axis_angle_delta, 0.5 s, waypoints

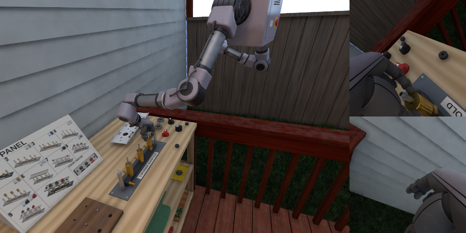R 399 -330 286, 0 0 -100, 100 0 0, 96, tips 15 -12 123, 26 105 124, 5 106 125, -16 106 122, -40 102 103. L 343 440 108, 2 0 -100, -3 100 0, 14, tips 15 -26 125, 22 -64 126, 5 -45 63, -12 -43 56, -28 -40 51. Base. Camera -270 991 686, 53 -69 -49, -81 -59 -4

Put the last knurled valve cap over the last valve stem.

right position: 0.0 0.0 0.0; rotation: 0.92 0.32 0.22 0.1; thumb: 0.0 0.0 0.0
left position: -0.2 -0.4 0.2; rotation: 0.00 0.02 -1.00 47.2; gripper: 0.0; thumb: 0.2 -1.2 -0.2; index: -0.1 1.2 -0.4; middle: 0.0 0.0 0.0; ring: 0.0 0.0 0.1; little: 0.0 0.0 0.1
base: 0.0 0.0 0.0
